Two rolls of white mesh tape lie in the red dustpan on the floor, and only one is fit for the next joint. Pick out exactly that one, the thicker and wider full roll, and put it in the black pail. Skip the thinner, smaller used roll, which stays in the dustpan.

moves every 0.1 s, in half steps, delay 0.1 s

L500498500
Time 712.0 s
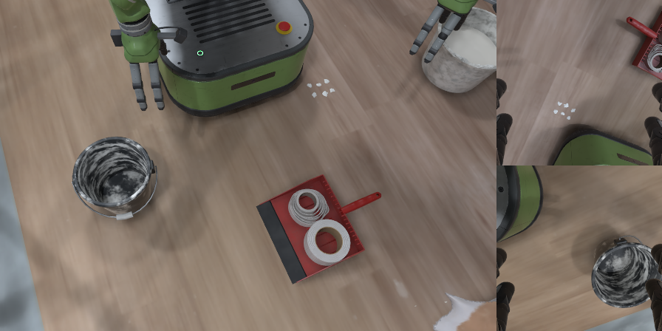C566 R459678383506600497504497400126t518426647i518574647m482574647r482426647e460601460 L619665408501599486434490425126t518574647i518426647m482426647r482574647e559606466

R507496495499502498500t500506500i500494500m500494500r500506500 L498496501
R518492487498504497500t500512500i500489500m500489500r500511500 L498492501
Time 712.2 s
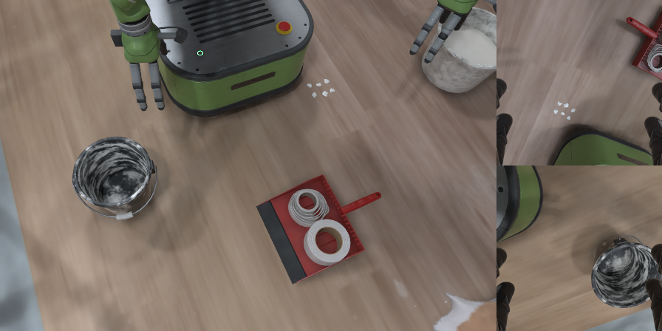C566 R459678382506600497504497400126t518426647i518573647m482573647r482427647e460601460 L619665408501599486434490425126t518574647i518426647m482426647r482574647e559606466

R538484471495508496500t500511500i500489500m500489500r500511500 L498486501
R559478455493512493500t500509499i500490499m500490499r500511499 L500480500
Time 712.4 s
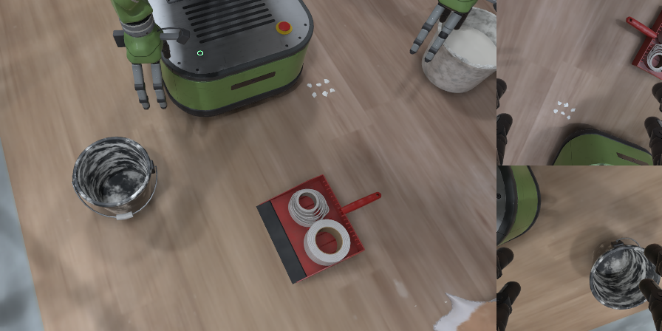C566 R461678381507600496503496400119t518432647i518567647m482567647r482433647e460601459 L619665409501599486434490425126t518574647i518426647m482426647r482574647e559606466

R574472442490514490500t500506500i500489500m500489500r500511500 L500474500
R579470438489516488500t500505500i500489500m500489500r500511500 L500472500
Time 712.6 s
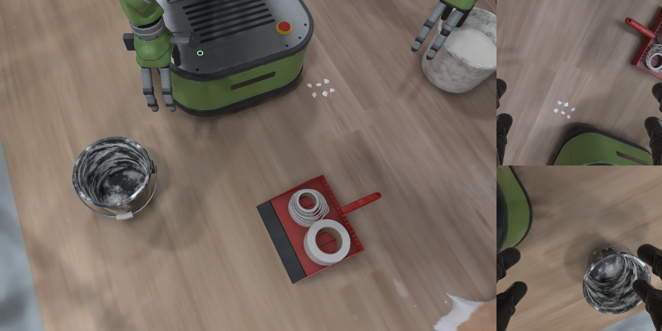C566 R469675375510599493497493400103t518440647i518559647m482559647r482441647e457602457 L619662408501599486434490425126t518574647i518426647m482426647r482574647e559606466

R582468436489516488500t500506500i500488500m500488500r500512500 L500472500
R582468436490518485500t500507500i500489500m500489500r500511500 L501470502
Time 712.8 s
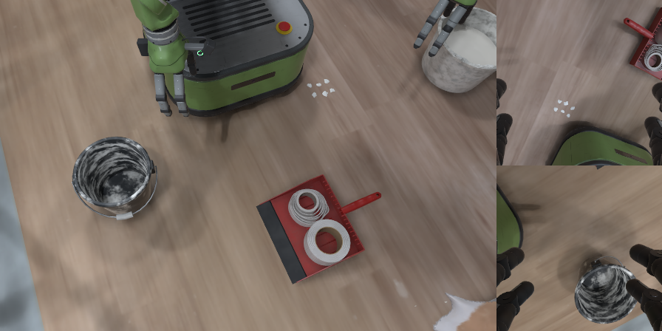C566 R477672369513599488491489401093t518443647i518552647m482552647r482448647e456603452 L619659408501599486434490425126t518574647i518426647m482426647r482574647e559606466

R584468435490518485500t500508500i500489500m500489500r500511500 L498472501
R582470436490518485500t500508500i500488500m500488500r500512500 L498472501
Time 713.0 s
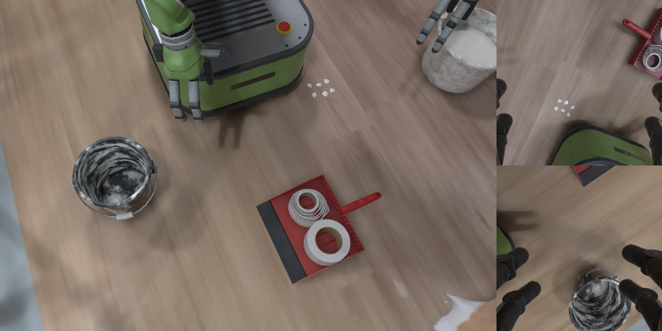C566 R484669364515598485486487402084t518447647i518547647m482547647r482453647e455603447 L619657408501599486434490425126t518574647i518426647m482426647r482574647e559605466

R582470436489518484500t500508500i500488500m500488500r500512500 L498472501
R582470436487520482500t500509500i500495500m500495500r500505500 L500470500
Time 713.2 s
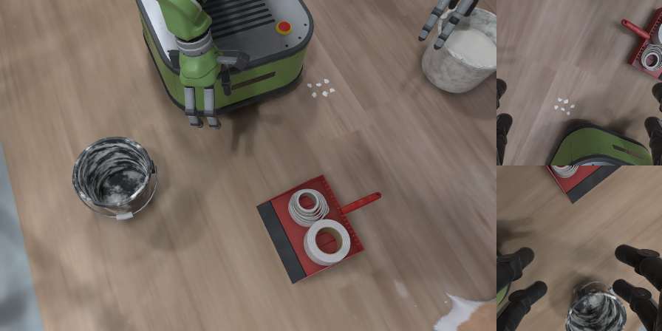C566 R495666355520596480477484404069t518453647i518539647m482539647r482462647e456604442 L618654408501599486434490425126t518574647i518426647m482426647r482574647e559605466

R582472436489520481500t500509500i500495500m500495500r500505500 L500470500
R584474435489518481500t500511500i500496500m500496500 L500472500
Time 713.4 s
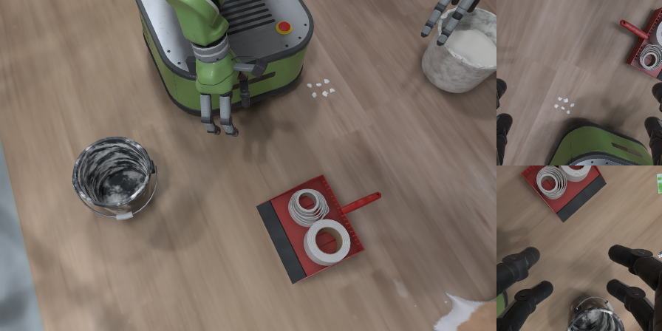C566 R502664350523594476471482406061t518457647i518535647m482535647r482466647e458604436 L619651408501599486434490425126t518574647i518426647m482426647r482574647e560605465

R583474433489520481500t500503500i500493499m500493499r500507499 L500472500
R582474436489520481500t500511498i500479495m500479495r500521495 L498472501
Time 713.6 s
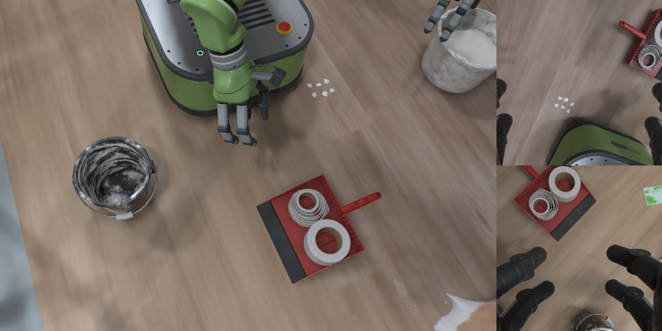C566 R511661343527592471464481409054t518463647i518533647m482533647r482467647e460604431 L619648408501599486434490425126t518574647i518426647m482426647r482574647e560604465

R582476436490520478500t500504500i500500499m500500499r500501500 L498472501
R582478436490520475500t500509499i500494499m500494499r500507499 L498472501
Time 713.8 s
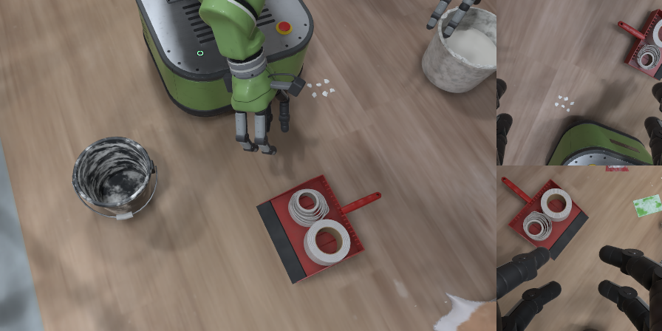C566 R522658335531588464454481413036t518469646i518522645m482522645r482478645e463604425 L619645408501599486434490425126t518574647i518426647m482426647r482574647e561604465

R581480434489522474500t500498501i500510502m500510502r500490502 L500470500
R581480434489522474500r500493501 L500470500
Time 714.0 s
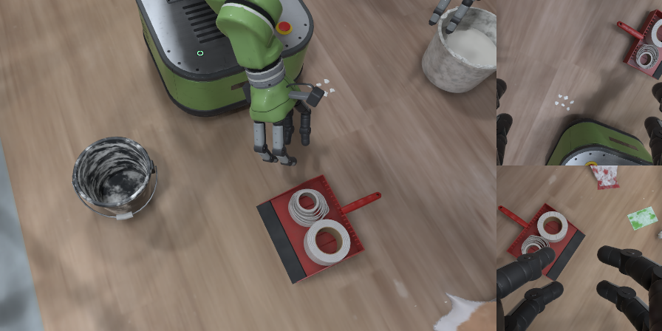C566 R531656328536584459446483417035t518473646i518524645m482524645r482477645e467603420 L619642408501599486434490425126t518574647i518426647m482426647r482574647e561603464

R582484436490524471500 L501472502
R584486435490524468500t500499500 L501472502
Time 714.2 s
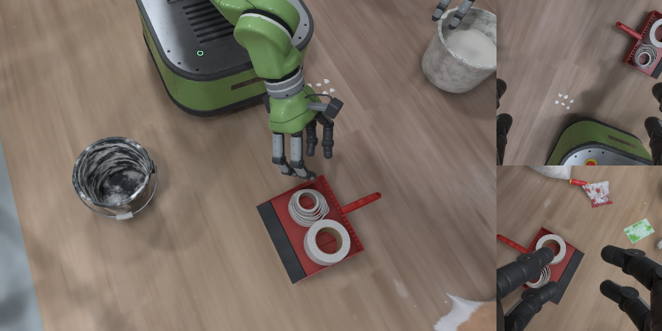C566 R540654321540579454438486423043t518470647i518529646m482529646r482471646e471602415 L619639408501599486434490425126t518574647i518426647m482426647r482574647e562602464

R576490438490522468500 L498474501
R566492445490520468500 L498476501
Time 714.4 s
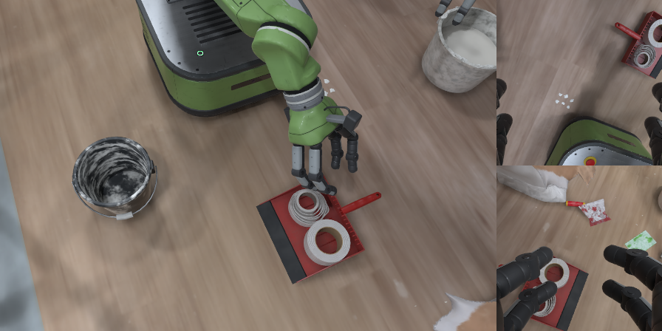C566 R549652314544573448431491429045t518469647i518530646m482530646r482470646e475601411 L619636408501599486434490425126t518574647i518426647m482426647r482574647e562601463

R549496459492516474500 L498482501
R533498474493510483500 L498488501
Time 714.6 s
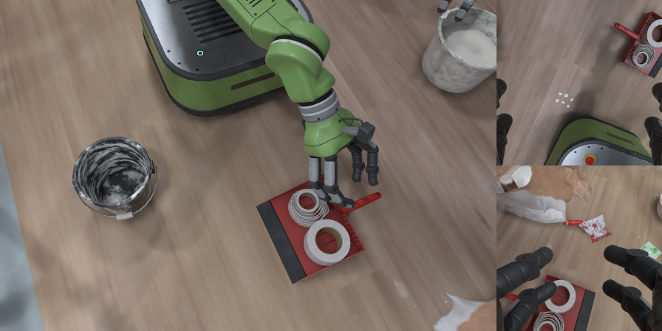C566 R556652308548566443425497434045t518469647i518530646m482530646r482470646e479599406 L619634408501599486434490425126t518574647i518426647m482426647r482574647e563600463

R515498487496506491500 L500492500
hold
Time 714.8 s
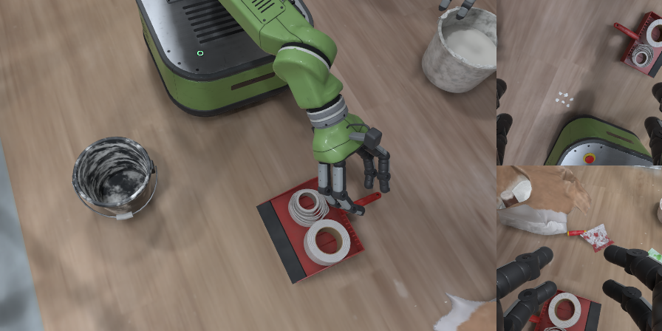C566 R559652306549564441423499436045t518469647i518530646m482530646r482470646e481598404 L619633408501599486434490425126t518574647i518426647m482426647r482574647e563600463

R497500499499500498500
L498498501
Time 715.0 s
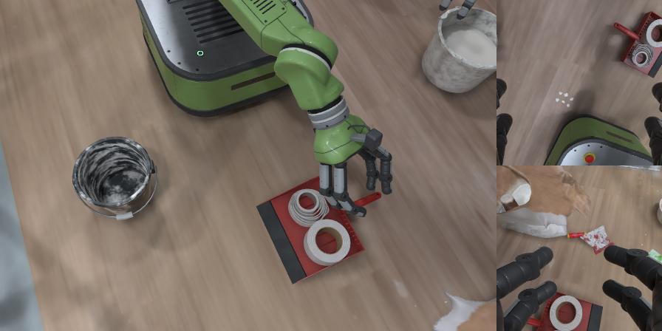C566 R559651306550562440423500437045t518469647i518530646m482530646r482470646e482598404 L619633408501599486434490425126t518574647i518426647m482426647r482574647e563600463

hold
hold
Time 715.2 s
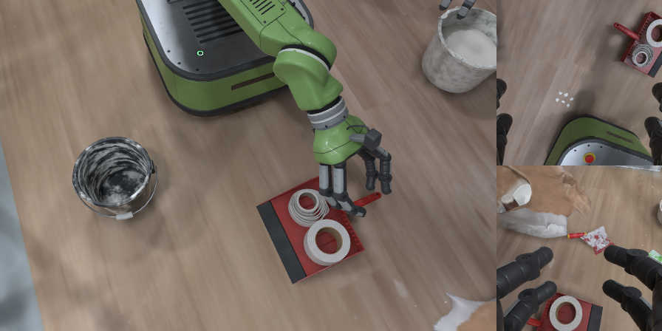C566 R559652306550562440423500436045t518469647i518530646m482530646r482470646e482598404 L619633408501599486434490425126t518574647i518426647m482426647r482574647e563600463

hold
hold
R497496499 L498496501
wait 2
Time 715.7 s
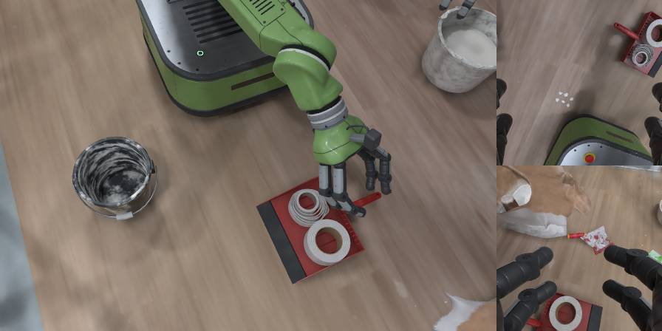C566 R559652306550562440423500436045t518469647i518530646m482530646r482470646e482598404 L619633408501599486434490425126t518574647i518426647m482426647r482574647e563600463

hold
R498500501 L498500501
R498504501e502506499 L498502501
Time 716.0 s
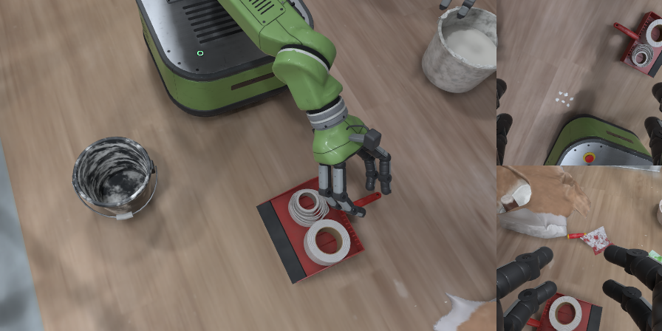C566 R559651306550562440423500436045t518469647i518530646m482530646r482470646e482598404 L619633409501599486434490425126t518574647i518426647m482426647r482574647e563600463

R498510501e502512499 L498508501
R500516500e502522499 L498518501e498512501
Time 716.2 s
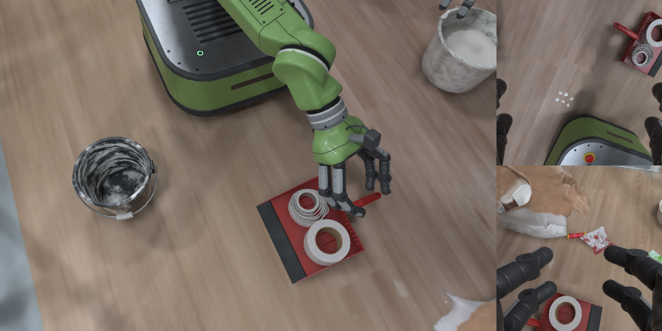C566 R559652306550562440423500436045t518469647i518530646m482530646r482470646e482598404 L619633409501599486434490425126t518574647i518426647m482426647r482574647e563600463

R500522500e502528499 L498526501e498520501
R500532500e502534499 L498532501e500530500
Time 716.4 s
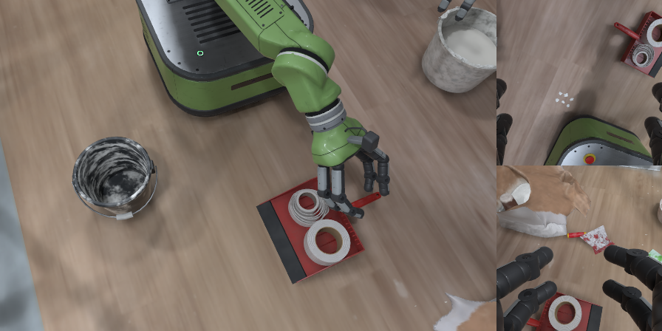C566 R559653306550562440423500436045t518469647i518530646m482530646r482470646e482600404 L619634409501599486434490425126t518574647i518426647m482426647r482574647e563601463

R498538501e502540499 L500536500e502540499
R498544501e502544499 L498544501e500546500
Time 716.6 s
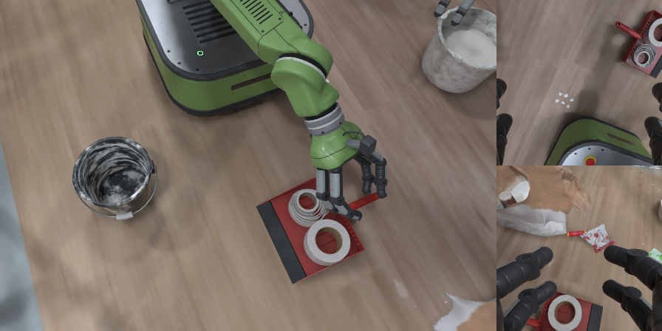C566 R559657306550562440423500436045t518469647i518530646m482530646r482470646e482604404 L619638409501599486434490425126t518574647i518426647m482426647r482574647e563604463

R498550501e502546499 L498550501e500550500
R500554500e502546496 L500556500e498552501
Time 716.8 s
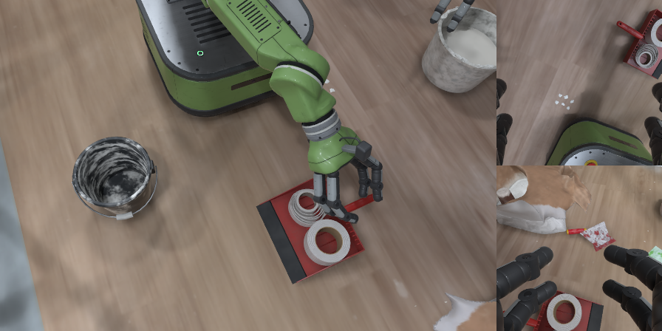C566 R559662306550562440423500436045t518469647i518530646m482530646r482470646e482608404 L619643409501599486434490425126t518574647i518426647m482426647r482574647e563609463

R500552500e503548498 L500552500e500550500
R498548501e502548499 L498548501e500548500
